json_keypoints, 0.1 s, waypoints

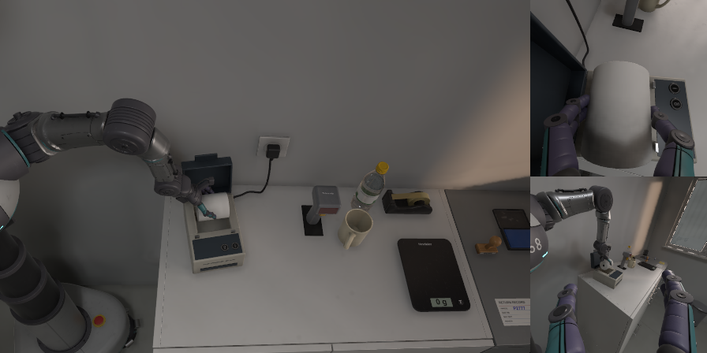R 253 -95 365, 16 98 -7, 95 -13 28, 83, tips 0 -50 96, 8 49 97, -8 49 97. L 286 441 147, 34 49 -80, 82 -57 0, 59, tips 0 36 97, 8 -33 97, -8 -35 97. Camera 699 4 1159, -30 49 -82, 74 66 12
{"right": {"points": [233.7, -213.6, 373.3, 203.9, -88.5, 350.4, 302.0, -102.4, 379.3], "thumb": [0.0, -49.8, 96.1], "index": [7.6, 49.0, 96.9], "middle": [-7.6, 49.0, 96.9]}, "left": {"points": [244.8, 382.4, 243.0, 318.1, 418.5, 146.5, 252.9, 464.0, 146.8], "thumb": [0.0, 36.4, 96.5], "index": [7.6, -33.3, 97.3], "middle": [-7.6, -35.4, 96.8]}}

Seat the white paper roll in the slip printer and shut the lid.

{"right": {"points": [233.3, -213.6, 373.6, 203.5, -88.5, 350.7, 301.6, -102.4, 379.7]}, "left": {"points": [245.3, 381.4, 224.6, 312.9, 421.9, 128.4, 259.6, 459.4, 128.8], "thumb": [0.0, 6.3, 90.9], "index": [7.6, -10.6, 94.4], "middle": [-7.6, -9.4, 93.6]}}
